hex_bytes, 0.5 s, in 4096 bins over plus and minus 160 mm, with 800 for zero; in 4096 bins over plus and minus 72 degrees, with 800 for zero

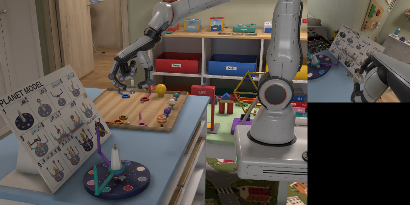R -85 401 1278, 3 96 -27, -100 1 -5, 22, tips 24 36 155, 24 94 156, 9 64 89, -14 61 80, -31 59 72. Base. Camera 590, -1 33 94, 100 2 0

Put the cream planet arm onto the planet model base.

AAB8C58BF78B7FA9BCF40800800800800800800800800800800800800800800800800800800
